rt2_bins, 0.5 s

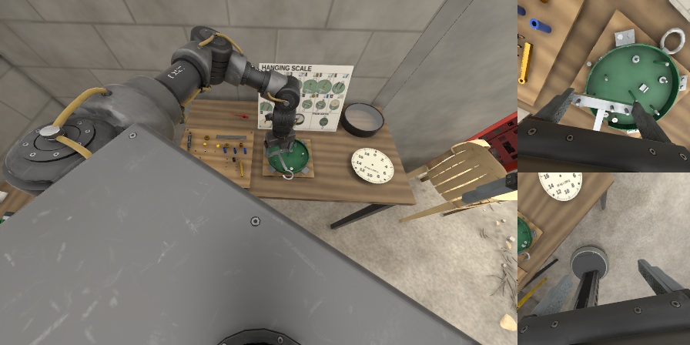R 422 -300 408, 0 0 -100, 0 -100 0, 110. L 509 211 84, 0 0 -100, 80 -61 0, 95. Base. Head 34 63. Camera 102 36 725, 37 26 -89, 56 -83 0

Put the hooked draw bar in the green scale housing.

0 128 128 128 128 128 128 0 136 103 128 128 128 85 57 128 128 128 128 128
